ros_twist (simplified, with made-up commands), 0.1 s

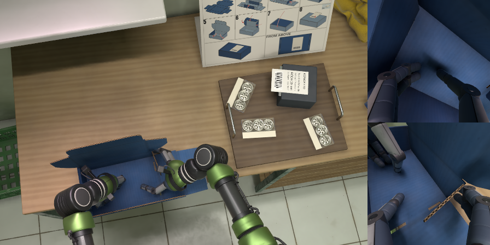R 520 71 26, 41 68 -61, 90 -41 15, 100, tips 0 -59 145, 12 58 146, -12 58 147. L 470 200 19, 1 -1 -100, 51 -86 1, 30, tips 0 24 145, 12 -23 146, -12 -23 146. Base. Camera 280 0 1354, 27 -4 -96, -17 -98 0

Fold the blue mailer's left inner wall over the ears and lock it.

right_twist: {linear: {x: 0.008, y: -0.100, z: 0.024}, angular: {x: -0.02, y: 0.13, z: -0.02}}
right_gripper: {position: 0.111}
right_thumb: {thumb_x: 0.000, thumb_y: 0.000, thumb_z: 0.000}
right_index: {index_x: 0.000, index_y: 0.000, index_z: 0.000}
right_middle: {middle_x: 0.000, middle_y: 0.000, middle_z: 0.000}
left_twist: {linear: {x: 0.003, y: 0.001, z: -0.002}, angular: {x: 0.00, y: 0.00, z: 0.00}}
left_gripper: {position: 0.030}
left_thumb: {thumb_x: 0.000, thumb_y: 0.000, thumb_z: 0.000}
left_index: {index_x: 0.000, index_y: 0.000, index_z: 0.000}
left_middle: {middle_x: 0.000, middle_y: 0.000, middle_z: 0.000}
cmd_vel: {linear: {x: 0.000, y: 0.000}, angular: {z: 0.00}}
